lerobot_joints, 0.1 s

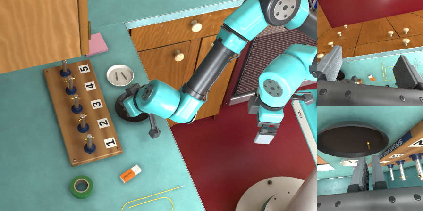R joints -15 49 93 -73 59 123, 755 -174 52, 33 -53 -78, 85 53 0, 10. L joints -39 18 116 -18 60 38, 447 39 206, 0 0 -100, 22 98 0, 94. Camera 934 669 1301, -18 -54 -82, -98 19 8
{"right_j1.pos": -15.1, "right_j2.pos": 49.0, "right_j3.pos": 93.5, "right_j4.pos": -73.5, "right_j5.pos": 59.3, "right_j6.pos": 122.7, "right_grip.pos": 11, "left_j1.pos": -39.2, "left_j2.pos": 18.4, "left_j3.pos": 115.6, "left_j4.pos": -17.8, "left_j5.pos": 60.3, "left_j6.pos": 37.6, "left_grip.pos": 100}

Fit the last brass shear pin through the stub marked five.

{"right_j1.pos": -14.0, "right_j2.pos": 50.3, "right_j3.pos": 93.2, "right_j4.pos": -74.9, "right_j5.pos": 58.3, "right_j6.pos": 123.6, "right_grip.pos": 11, "left_j1.pos": -39.2, "left_j2.pos": 18.4, "left_j3.pos": 115.5, "left_j4.pos": -17.8, "left_j5.pos": 60.3, "left_j6.pos": 37.6, "left_grip.pos": 100}
